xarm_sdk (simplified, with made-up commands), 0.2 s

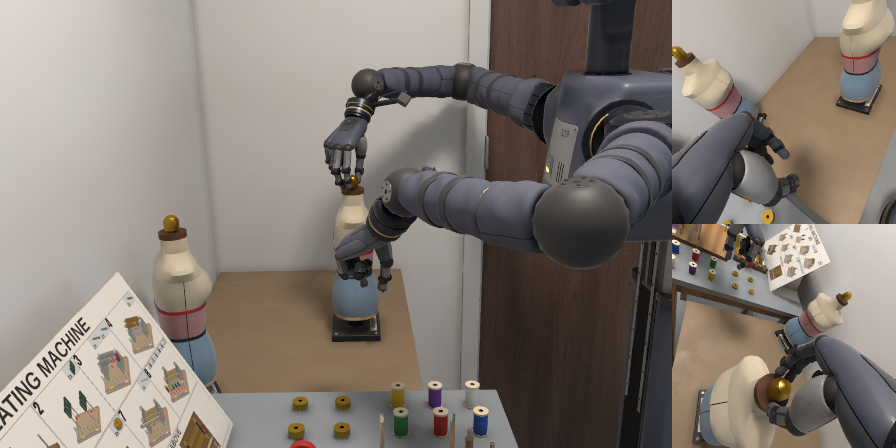R 492 -238 356, 0 -1 -100, 52 85 -1, 33, tips 15 23 124, 23 71 125, 6 70 125, -10 40 66, -21 39 60. L 460 121 263, -15 -21 -97, -82 57 0, 10, tips 14 -29 124, 15 -65 126, 6 -44 74, -10 -40 66, -21 -39 60. Base. Camera 487 1152 680, 3 -96 -29, -100 -2 -3
right.set_servo_cartesian([492.0, -237.6, 355.8, -179.6, 0.0, 148.5])
right.set_gripper_position(289)
right.move_thumb(14.9, 22.8, 124.0)
right.move_index(23.4, 70.8, 124.9)
right.move_middle(6.5, 70.2, 125.0)
right.move_ring(-9.7, 40.3, 65.9)
right.move_little(-21.0, 38.7, 59.8)
left.set_servo_cartesian([459.9, 121.0, 262.5, 179.8, -14.8, -124.9])
left.set_gripper_position(93)
left.move_thumb(14.4, -29.1, 124.4)
left.move_index(14.9, -65.5, 125.8)
left.move_middle(6.5, -43.7, 73.8)
left.move_ring(-9.9, -40.4, 66.0)
left.move_little(-21.1, -39.3, 59.8)
base.move(0.0, 0.0, 0.0)

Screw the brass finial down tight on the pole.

right.set_servo_cartesian([492.0, -236.4, 355.2, -179.6, 0.0, 172.7])
right.set_gripper_position(291)
right.move_thumb(15.0, 22.6, 124.0)
right.move_index(23.4, 70.9, 124.9)
right.move_middle(6.5, 69.6, 124.8)
right.move_ring(-9.7, 40.4, 65.9)
right.move_little(-20.7, 38.6, 59.9)
left.set_servo_cartesian([460.0, 120.9, 262.4, 179.8, -14.9, -124.9])
left.set_gripper_position(92)
left.move_thumb(14.5, -29.4, 124.4)
left.move_index(14.7, -65.2, 125.7)
left.move_middle(6.3, -44.0, 73.7)
left.move_ring(-9.9, -40.5, 65.8)
left.move_little(-21.7, -39.1, 59.1)
